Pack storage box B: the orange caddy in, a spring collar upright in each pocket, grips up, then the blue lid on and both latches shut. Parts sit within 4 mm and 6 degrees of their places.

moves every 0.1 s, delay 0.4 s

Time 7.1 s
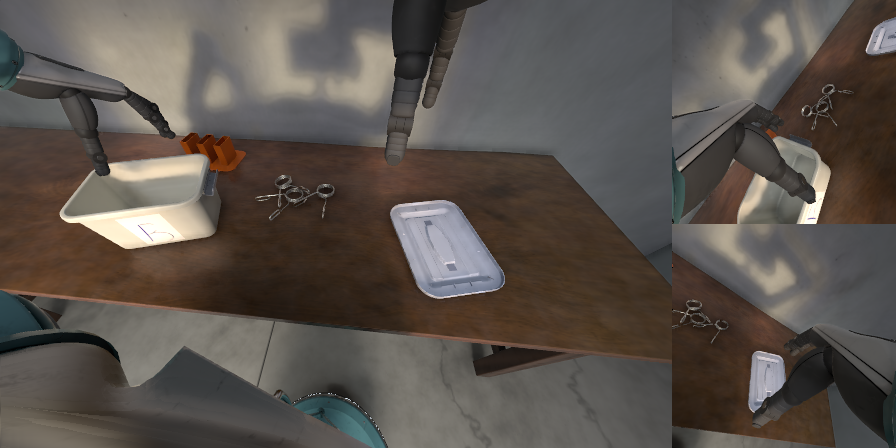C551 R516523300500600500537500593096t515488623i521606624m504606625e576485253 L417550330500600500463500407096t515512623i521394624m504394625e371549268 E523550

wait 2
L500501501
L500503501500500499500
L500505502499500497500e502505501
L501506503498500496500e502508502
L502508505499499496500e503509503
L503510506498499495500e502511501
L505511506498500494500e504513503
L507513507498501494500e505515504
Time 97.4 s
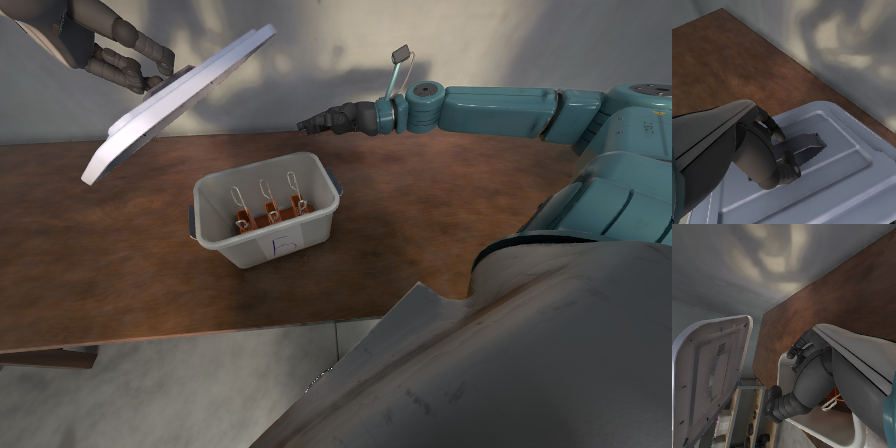C555 R485555343420486441443550565032t516514609i515579609m506544574e601542320 L445532328560572534580449467011t518471607i518436609m506455563e409517243 E460554

R529514508514506499500 L506505502501512509500
R535518510517507498500 L509507502502514511500
R534520509517507498500 L509507501502515511500
R529525507517507498500 L507508501502515511500
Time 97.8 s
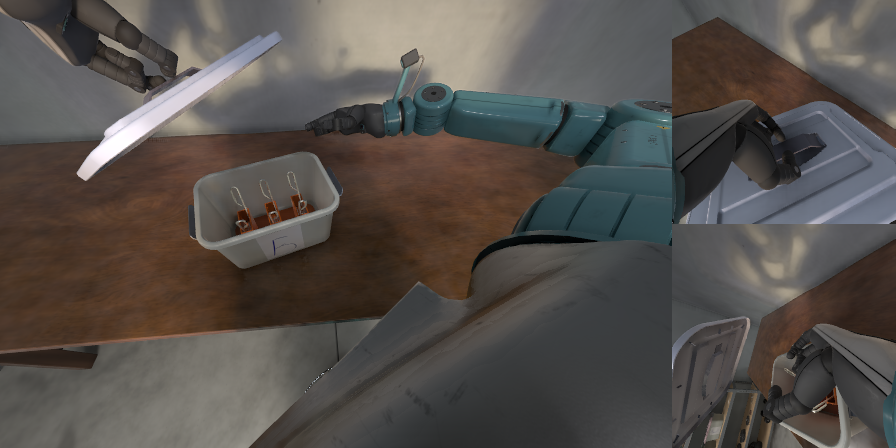C555 R490558344418491443445544571032t516514609i515579609m506544574e604548315 L446532328558575530580454461011t518471607i518436609m506455563e410517244 E460554

R523531506517506498500 L507508502502514511500
R516540504517506498500e500528475 L507509502502514511500
R510547502516506499500e495532476 L507509501502515511500
R504544500513505499500e491532478 L508511501502515511500
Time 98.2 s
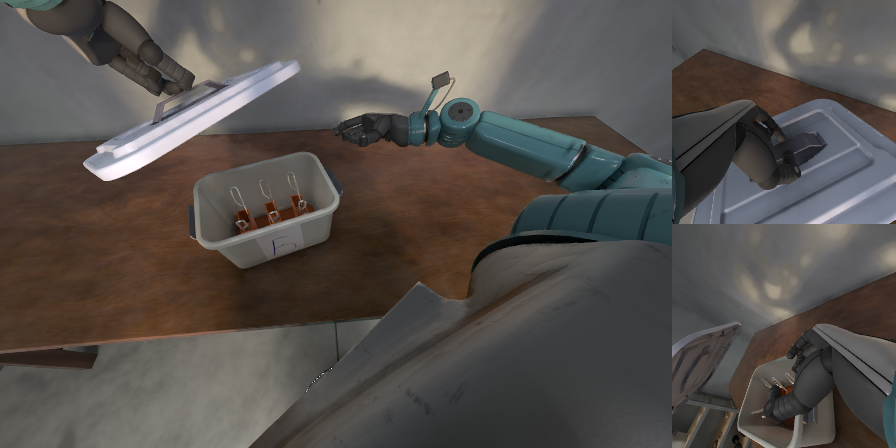C555 R504567349413507452455526585032t516514609i515579609m506544574e610561302 L449536328551584521576468443011t518471607i518436609m506455563e411518245 E460554

R500536499510504499500e490527483 L509512501502515511500
R500524499507503499500e492517489 L509513501502514511500t498497498i501508496
R500514499504502499500e496509493 L508514501502514511500
Re498504497 L508514501502515510500
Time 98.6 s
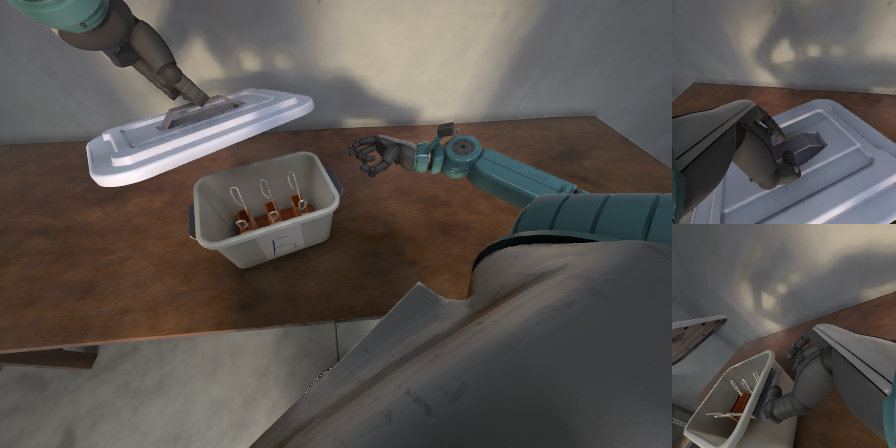C555 R509586350409518462463506593032t516514609i515579609m506544574e608574291 L452540329540591513566482427011t518471607i518436609m506455563e412518246 E460554

R500502500 L508515501502515510500
L510521501502512509500e501505502
L513527501501508507500e502509503
L514530501501504503500e503512505
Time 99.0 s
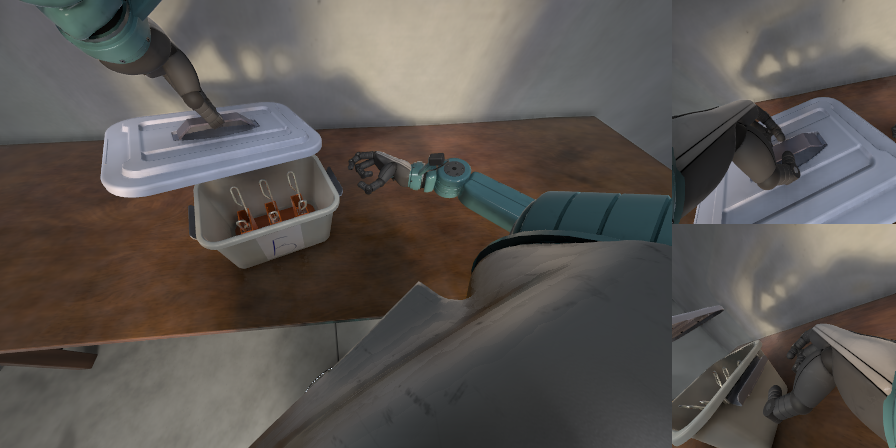C555 R508593350408522466466500594032t516514609i515579609m506544574e606579288 L455547329527596509551494414011t516471607i517436609m506455563e412520247 E460554

L512529502500502501500
L508521501
L505512500500500500500
L502505500
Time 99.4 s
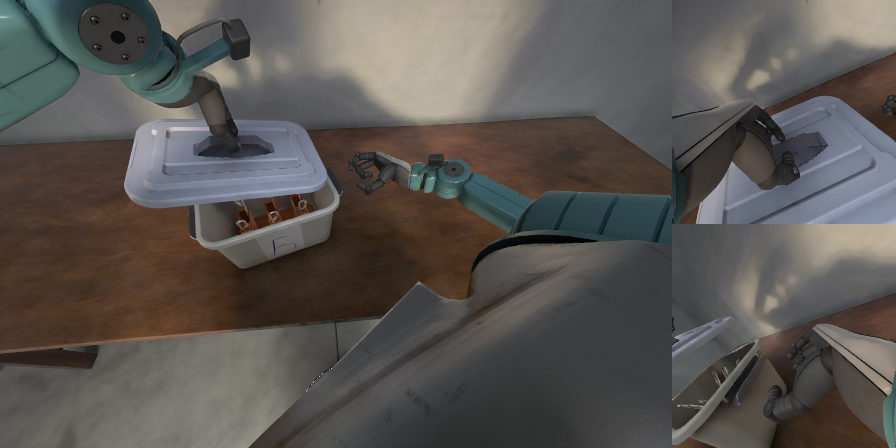C555 R509593350408522466466500594032t516514609i515579609m506544574e606579288 L460557329518598508539500408011t516471607i517436609m506455563e413524248 E460554

hold
hold
hold
hold
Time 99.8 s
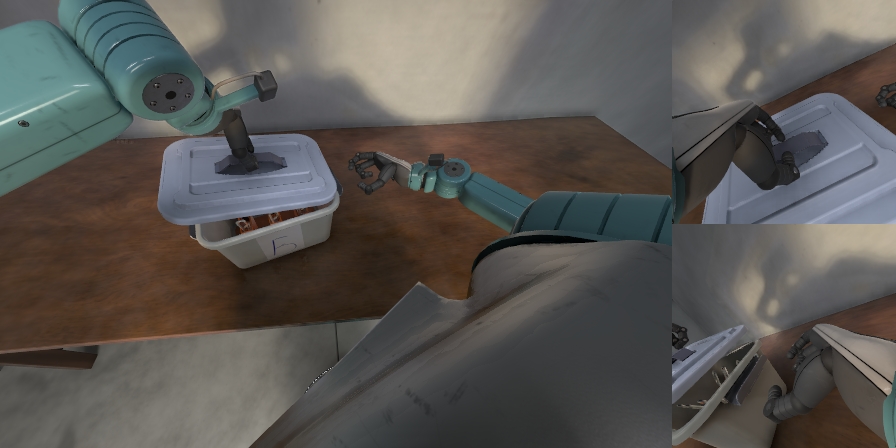C555 R509593350408522466466500594032t516514609i515579609m506544574e606579288 L462564330518598507539500408011t516471607i517436609m506455563e414527249 E460554

L500503500500499498500
L500508500501499496500
L500513500501498495500
L500516500502498494500
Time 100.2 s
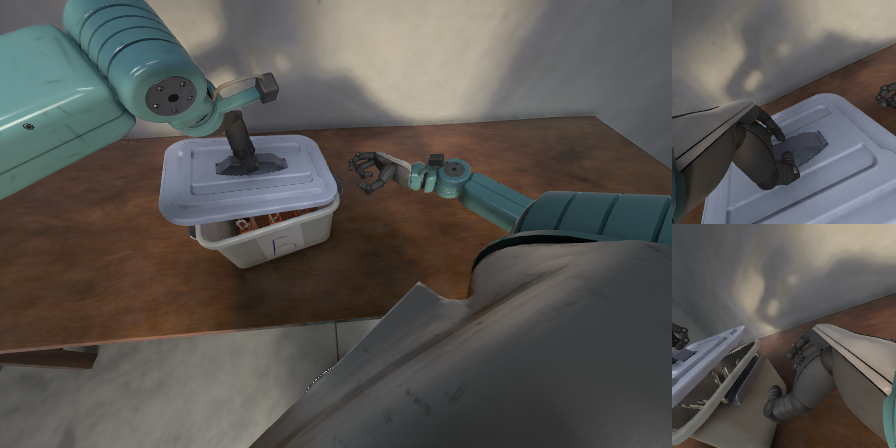C555 R509593350408522466465500594032t516514609i515579609m506544574e606579288 L462564330518598507539500408011t516471607i517436609m506455563e414527249 E460554

L501518500502498493500
L500518500502497493500
L500515500501498495500
L500512500
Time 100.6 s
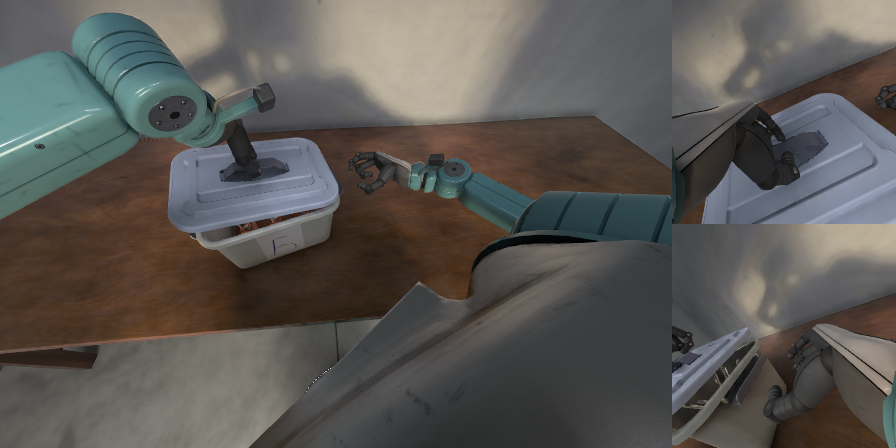C555 R509593350408522466466500594032t516514609i515579609m506544574e606579288 L462568330523597509541499409011t516471607i517436609m506455563e413530249 E460554

L500510500
L500509500
L500508500
L500506500e500500500
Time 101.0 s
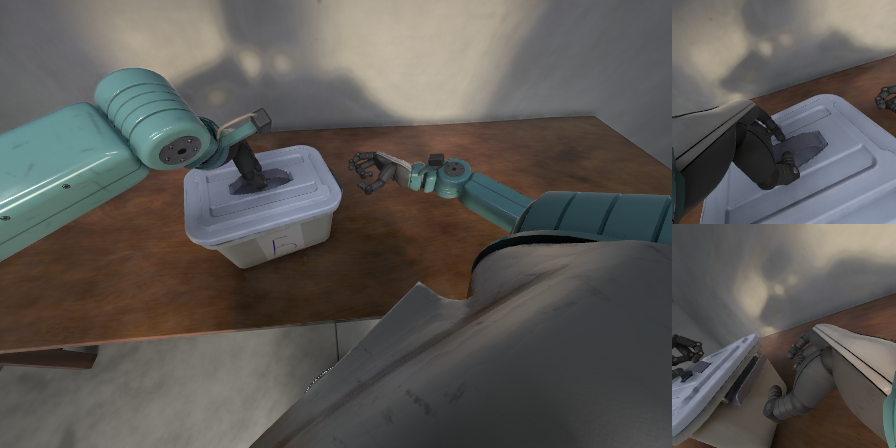C555 R509593350408522466466500594032t516514609i515579609m506544574e606579288 L463576330531594512543497410011t516471607i517436609m506455563e410538247 E460554

L500504500t501497497
hold
R500500500
hold
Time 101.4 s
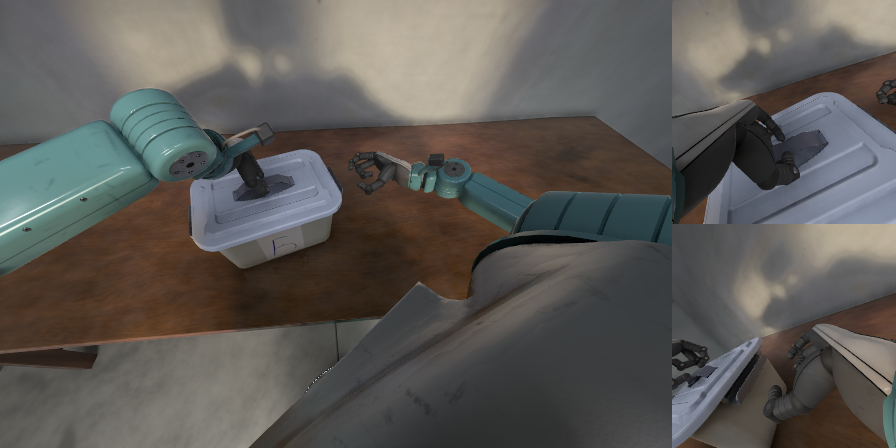C555 R509593350408522466465500594032t516514609i515579609m506544574e606579288 L463579330531594512543497410011t516471607i517436608m506455563e410540247 E460554

hold
L500501500t500498499i501504499
Lt499500500i500501500
Lt500501500i500499500
Lt500502500i500498500
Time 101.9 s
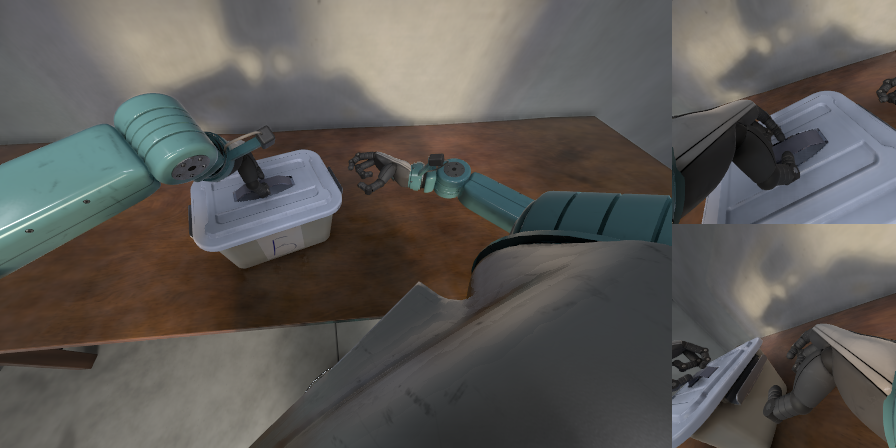C555 R509593350408522466466500594032t516514609i515579609m506544574e606579288 L463580330531594512543498410011t516471607i517436608m506455563e410540247 E460554

Lt500503500i500497500
Lt500507501i499493499m500501504
Lt500505500m500502507
Lm500502508
Lm500500506
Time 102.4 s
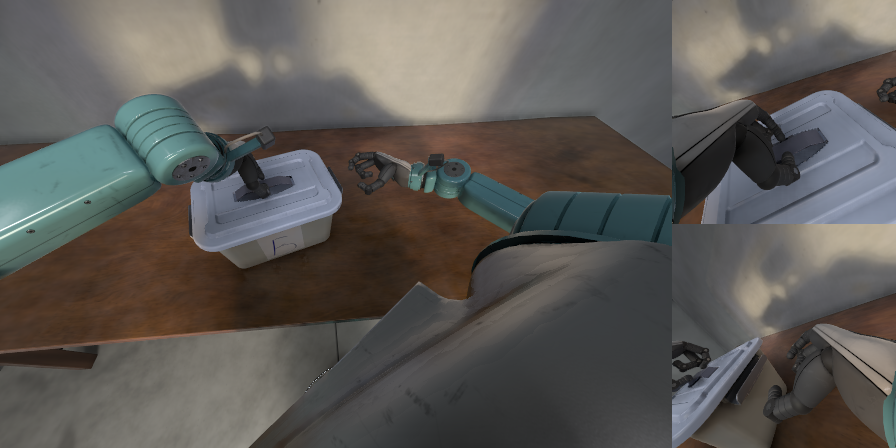C555 R509593350408522466466500594032t516514609i515579609m506544574e606579288 L463580330531594512543497410013t516473607i518435609m506455563e410540247 E460554

Lm500499505
hold
hold
R496508498t501505498i501495499 L500493500t501495499i500505500
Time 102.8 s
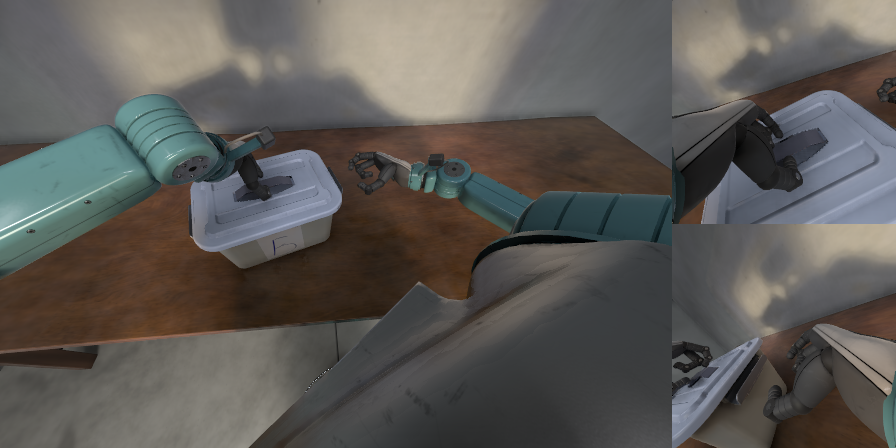C555 R509593350408522466466500594032t516514609i515579609m506544574e606579288 L463580330531594512543497410020t516478607i517429608m506458570e410540247 E460554

R492514497 L499485500
R494511498i501496499 L496477499500500499500t501495500i501505500
R497504499t500503499i500496499 L492474497501500498500i501505500
Rt500504499i500494499 L482482492504500492500i500505500
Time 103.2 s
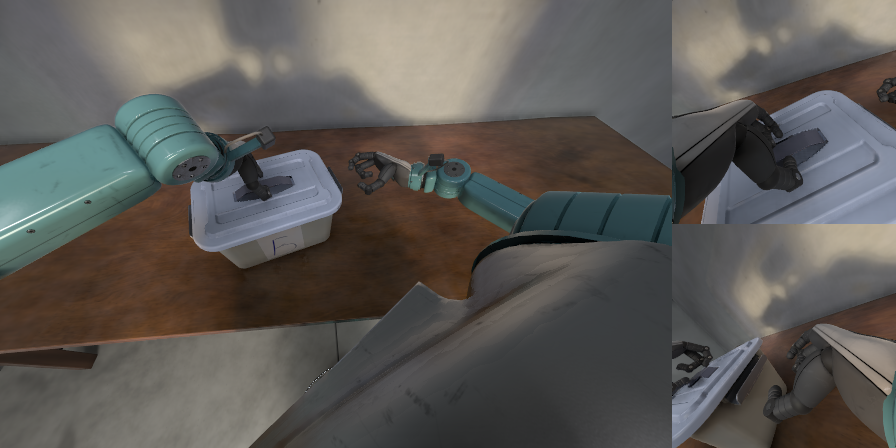C555 R508593350408522466465500594032t516514609i515579609m506544574e605580287 L463580330531594512543497410021t516478607i517428608m506456574e410539247 E460554

L471492488507500487500t500499500i500505500e467513468
Rt500503500i500495500 L463500485508500484500t500497500i500505500e464521460
Ri500495500 L461502484508500483500t500496500i500505500e467524456
L461504484508499483500i501505500
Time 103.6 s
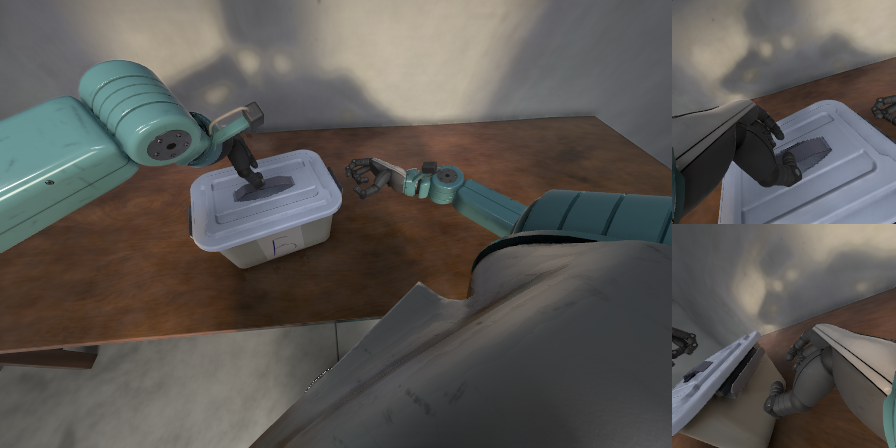C555 R506597349408521466466500594024t517520607i516573608m506544574e604582287 L461570329533593513543498410012t517473607i518435608m506456574e406537243 E460554

Rt501503500i501495500 L461505484508499484500t501496500i501505500
Rt501504500i501495500 L462505484508500484500i501505500
Rt501504500i501495500 L462505484508500483500t500496500i500505500
Rt500504500i500495500 L463506485508500483500t500496500i500505500
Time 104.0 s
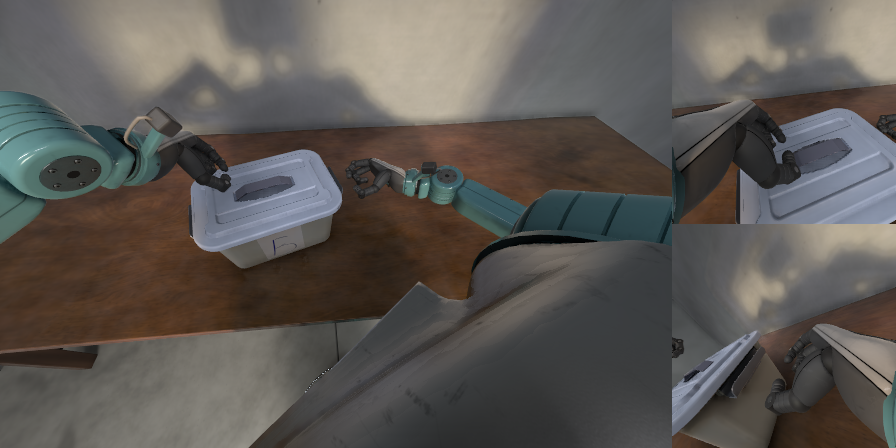C555 R506597349408522466466500594017t516523606i517567608m506544574e604582287 L446569323554581524543498410006t517470607i518441608m506456574e392547225 E460554

Rt500504500i500495500 L466509486508500484500
Rt500504500i500495500 L470516488508500484500t500496499
Rt500504500i500495500 L475526490508500484500
Rt500504500i500495500 L482539493508500484500t500496499
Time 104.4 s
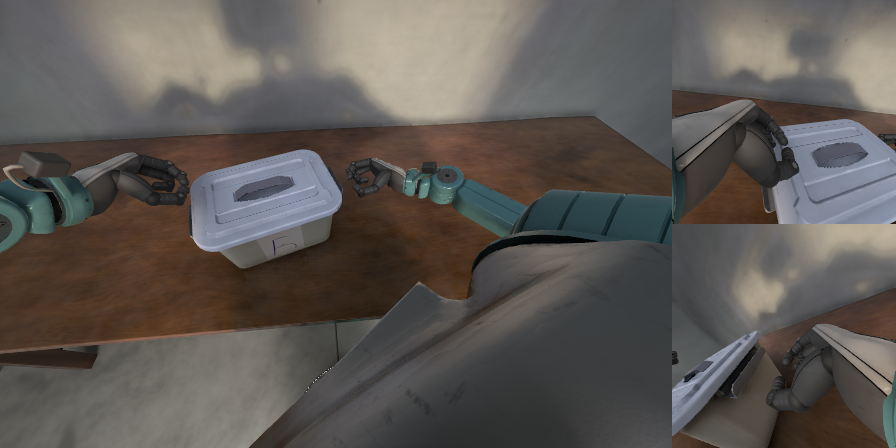C555 R506597349408522466465500594010t517527606i518561608m506544574e604582287 L431571316571562533543499410000t518466607i519447608m506456574e387556207 E460554

Rt500504500i500495500 L490548495507500486500t500496500
Rt500504500 L496545498506499489500t500496500
Rt500504500i500497500 L499536499504499491500t500500499i500502498
Rt500504500 L501523500503500494500t500498498i501503498m500500498
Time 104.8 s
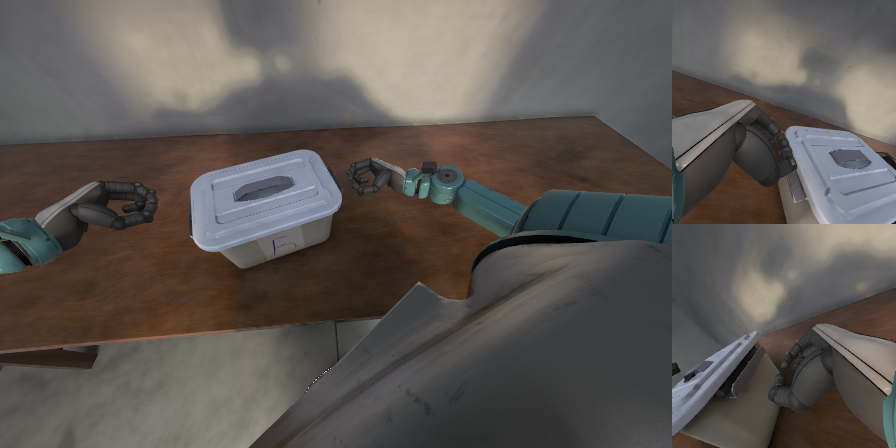C555 R506597349408522466465500594003t517532607i519556608m506544574e604582287 L419578312583540539543500410000t518462606i519449608m506456574e391570198 E460554

Rt500504500 L501513500m500500497
Rt500504499 Lm500500497
Rt500505499 L500502500500500500500m500500497
Rt501502498i501497498 Lm500500497
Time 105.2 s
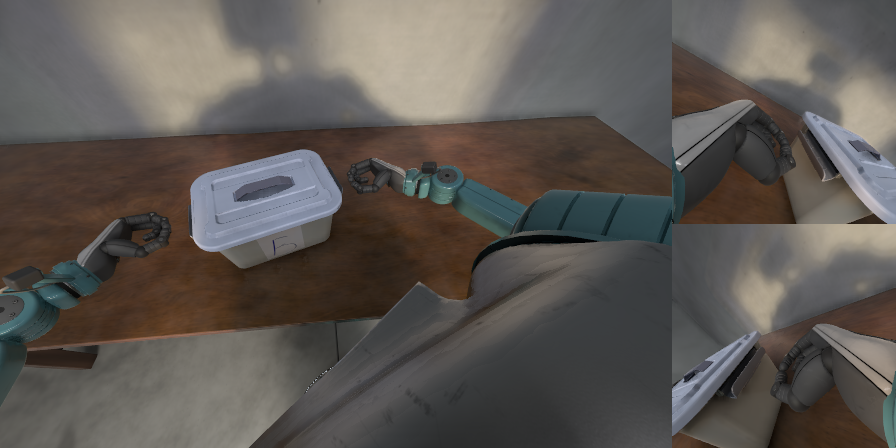C555 R506597349408522466466500594000t517537607i519552608m506544574e604582287 L417595311587523543544500410000t518461607i519448608m506456574e400584198 E460554

Rm500500498
Rt501501499m500500497
Rt500502499m500500497
Rm500500497 L501500500
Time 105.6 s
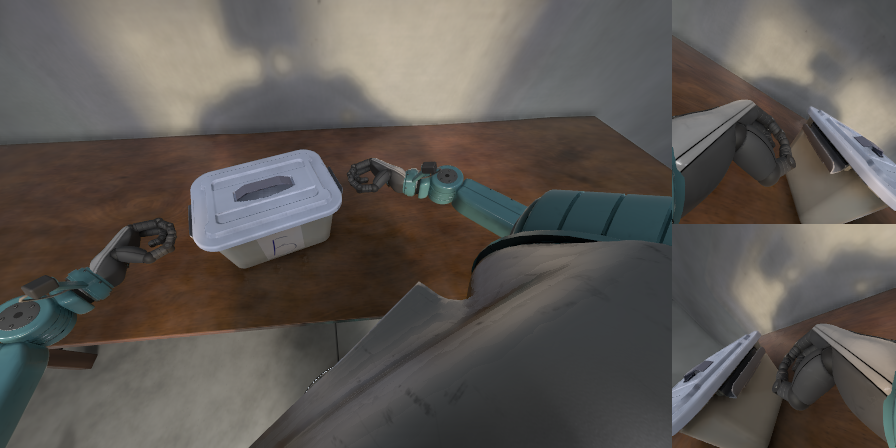C555 R506597349408522466465500594000t517540607i519552609m506544574e604582287 L417597311588521543544500410000t517460606i520449608m506456570e401586198 E460554

R495500498m500500497 L505500502
R489501495 L511501505t500499499i500502499
R483501493 L518501507e501499505
R479502491 L522501509
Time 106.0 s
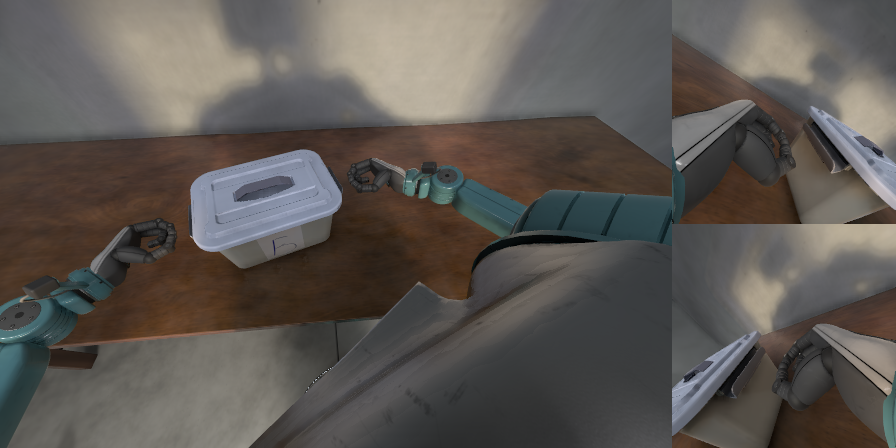C555 R506597349408522466466500594000t518539606i520551608m506544571e604582287 L417597311588522543544500410000t517460606i520449608m506456569e401586198 E460554

R477502490 L523502510
R479501491t500502499i500499499 L522501509i500501499
R488496496 L514496505
R498490499 L504490502
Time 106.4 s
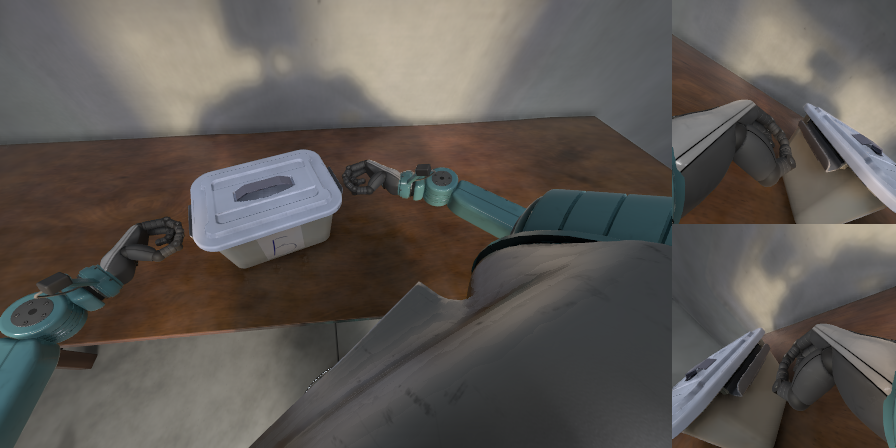C555 R501597347408522466465500594000t517539606i520551608m506544569e603582290 L423598313588522543544500410000t517461606i519449608m506456568e402586200 E460554

R505488502e507488505 L496488498
R508487503t501504498i501496498e507489502 L492487497t501496498i501504498
R508485502t502510495i502490494e506490502 L492485497t502489494i502510493
R506485502t503515491i503486490m500500498e506490503 L495485497t503483490i504515489m500500498
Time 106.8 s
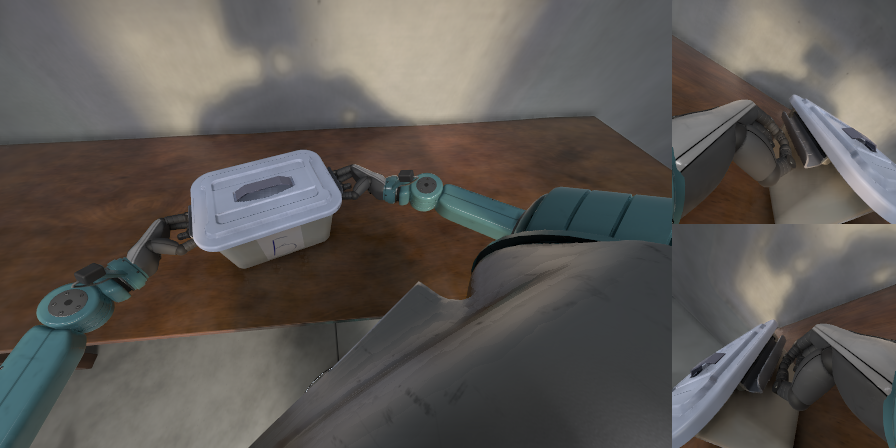C555 R494597344408521466466500594000t517539606i520551608m506544569e603580294 L430597316588522543544500410000t517461606i519449608m506456568e402585202 E460554

R502488501t503516490i503485489m500500497e505489505 L498487499i503515489m500500497
R499489500m500500497 L500488501m500500497
R496492498m500500497 L505492502m500500497
R493495497 L507495502m500499498
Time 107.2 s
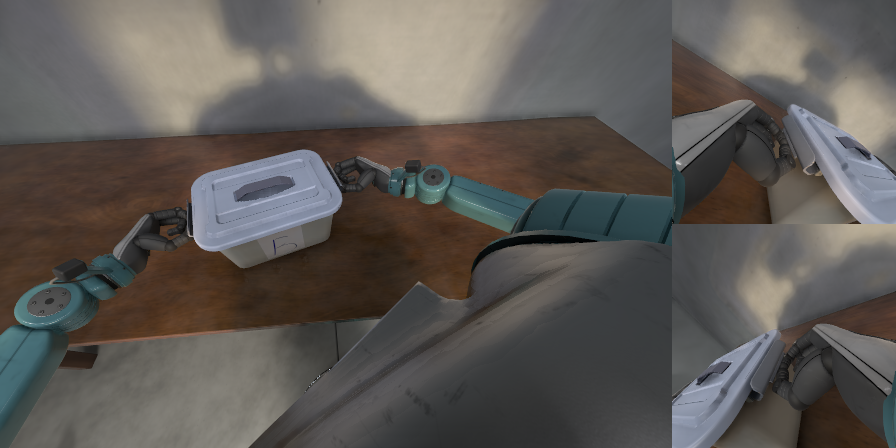C555 R497591345408522466466500594000t517540606i520550607m506544569e606575295 L427591315588521543544500410000t518460605i520450607m506456568e399582201 E460554

R491497495m500501498 L509496503m500499498
R492499496t503514491i503488491m500501498 L510498504
R492499496500499500500t503516490i503486490 L510500503t502488493i502511493m500499497
R492500495m500501499 L510499503t501493496i501507496
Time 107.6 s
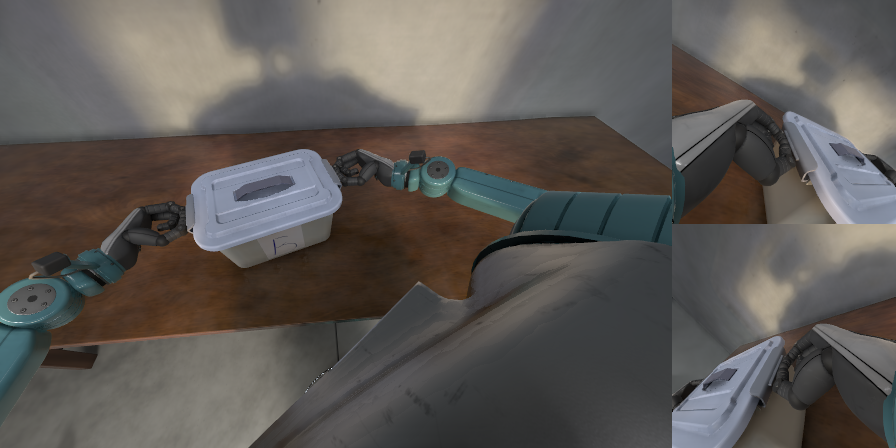C555 R497587345408522467466500594000t517540606i519550607m507544565e607571297 L427587315588522543544500410000t517459606i520450607m507456565e398580200 E460554

L510500502t502488492i502511492
R494500495 L511500502t502485490i502514490m500500501
Li502514491m500500501
hold
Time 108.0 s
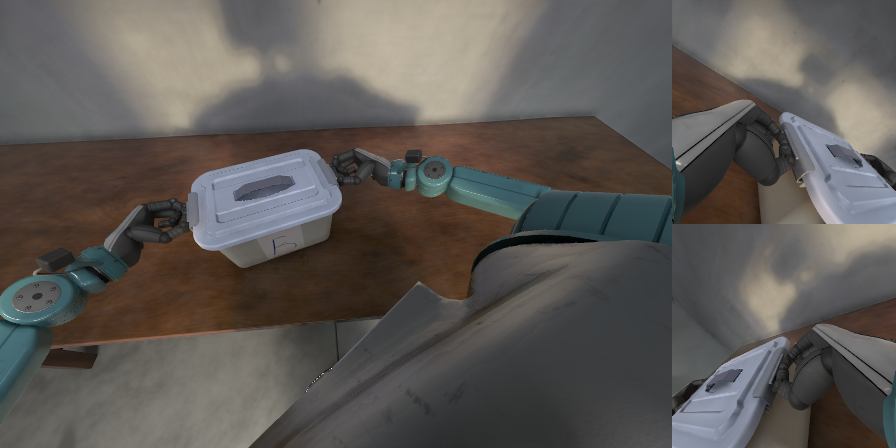C555 R495587345408521467466500594000t517540606i520550607m507545563e607570299 L428587316587522544545500411000t517459605i520450607m507455562e397580201 E460554

L511500502
hold
Lt502489494i502510494m500499498
R496500496 L509501501t501493497i501506497
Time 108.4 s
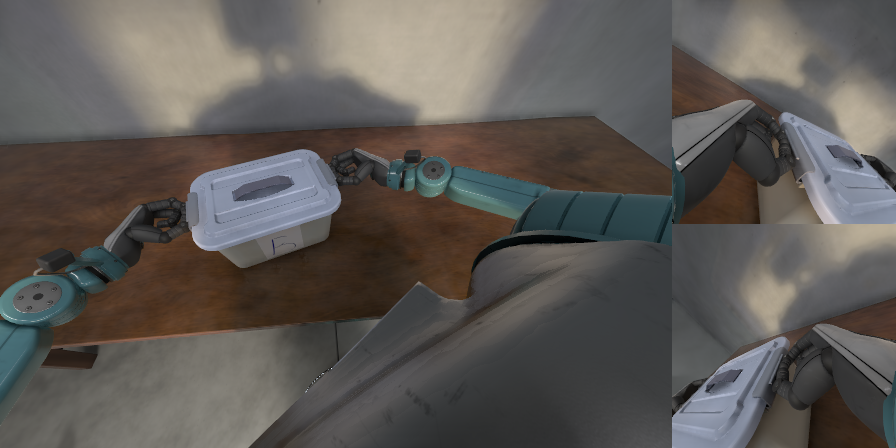C555 R494587345408521467466500594000t517540606i520550607m507545562e607570299 L428587316587521544545500411000t517459605i520450606m507455562e397580201 E460554

R498500497 L507501500t501498499i501502499m500499497
R502500498 L504500499t500501500i500500501m500501500
R505500500t502513493i502489493m500501498 L499500498i500499501m500502503
R509499503t501508495i501493495 L493499497m500502506
R512499505t501503498i501498498m500501497 L488498495m500501506
R513498506t500499499i500501500m500499500 L486498494t501497498i501503498m500501505
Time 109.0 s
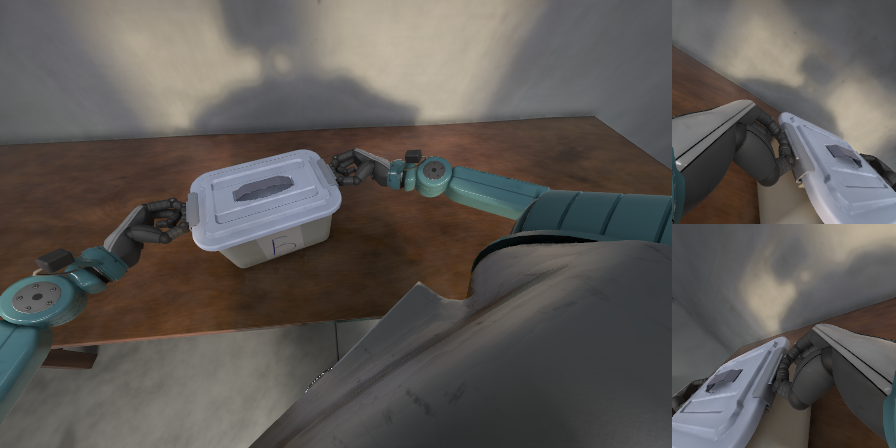C555 R495587344408521466465500594000t517540606i520550607m507545562e607571298 L429587316588521543544500410000t517460605i520449606m507454560e398580201 E460554

R512497505i499501500m500498503 L487498495t502490495i502509494
R509498504m500498505 L491498497t503485491i503514490m500500499
R505499502m500499505 L495499498t502489494i502510493m500500497
Rt501503498i501497498m500499505 Lt501494496i501505496
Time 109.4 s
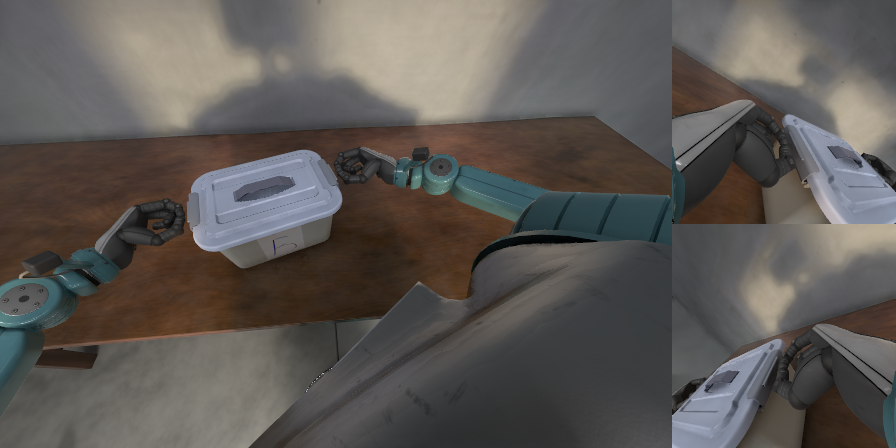C555 R499586346409521466465500594000t517540606i521551607m507546560e608572295 L425586314588522543544500410000t517461605i520449607m507456566e397580200 E460554

Rt502510494i502491494m500500503 Lt501498499i501501499m500500497
Rt502512493i502490493m500500499 Lt500501500i500499501m500500497
Rt501507496i501494496m500500497 Lm500499500
R501499501t501504498i501497498m500500498 L499499500t500501500i500499500m500499502
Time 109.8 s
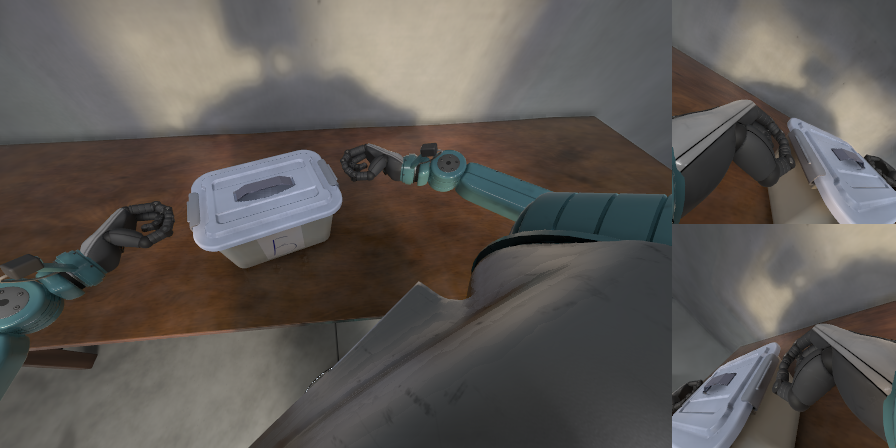C555 R502585347409522466465500594000t517539605i520551607m507544566e608573293 L422585313588522543544500410000t517460605i520450606m507456565e397580199 E460554

R506496503t500496502i500505501m500500501 L495496498t500506502i499493501m500500504
R511492505t498485503i498517503m500500506 L489491496t498516503i498481502m500501507e494492496
R517486507t498477502i497526502m500500509 L483486493t497522502i497476501m500502508
R522482508t498479501i496522501m500499507 L478483491t498517501i497480500m500500507
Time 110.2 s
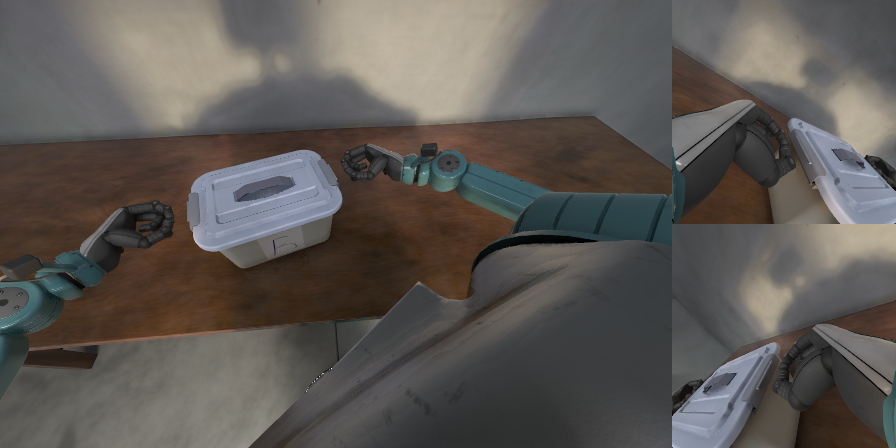C555 R502585347409521466465500594000t517540605i521550606m507544565e608573293 L422585313588522543544500410000t517461605i520448607m507456564e397580199 E460554

R524481509i497514499m500500504 L476481490t499511501i498489499
R524481510t500495499e506493495 L476480490t501504499
R524481510 L476481491t500501499
R523481510 L476482491t501500499
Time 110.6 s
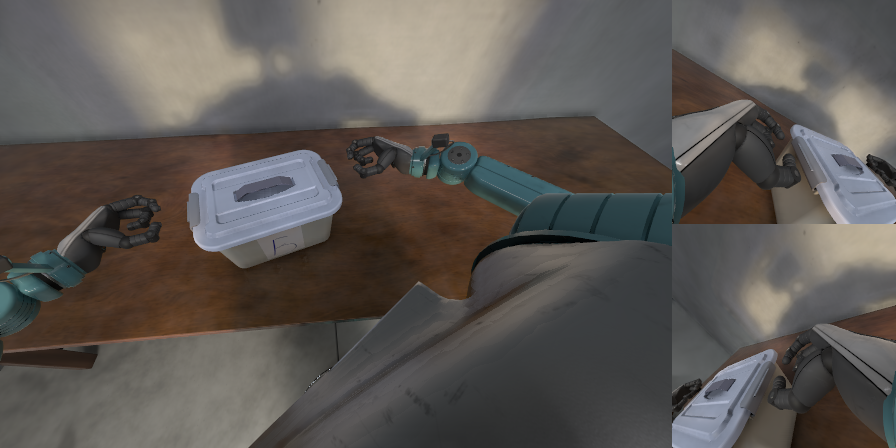C555 R509580350408522466465500594023t516520607i518573609m507543573e610572291 L415580310588522543544500410025t515481608i517426608m507457572e394576197 E460554

R520484508i500499500 L480484492i500501499
R515488506 L484487493t501499500
R510492504t500501500 L490492496i500501500
R505495503 L495495498
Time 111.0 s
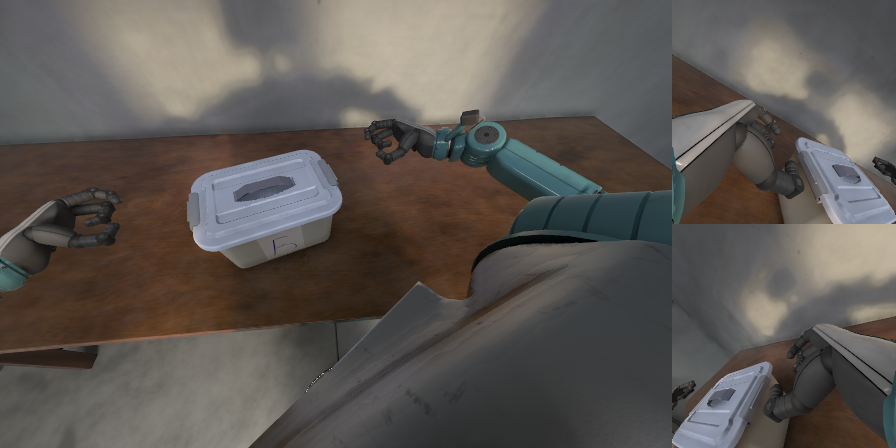C555 R519572355409522466465500594031t516516607i516579608m507544574e612569289 L405572306588522543544500410031t515484607i516421608m507456574e391572194 E460554

R502498501
hold
R500500500
hold
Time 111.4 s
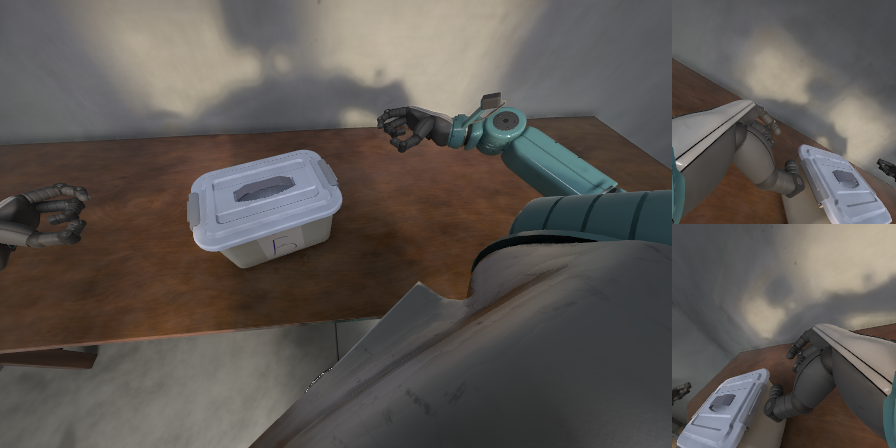C555 R524568357409522466465500594029t516516607i516578608m507544574e612569288 L400568304588522543544500410029t516484607i516422608m507456574e390570193 E460554

hold
hold
hold
hold
